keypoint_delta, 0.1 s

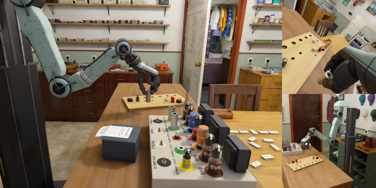R 41 264 941, 5 100 2, 94 -6 33, 18, tips 20 37 148, 31 75 150, 8 73 149, -13 52 67. Base. Camera 388, 0 29 96, 100 -1 0

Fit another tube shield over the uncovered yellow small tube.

R509487451513500503485502493t502513496i499493498m500495498r500499500 B500500500
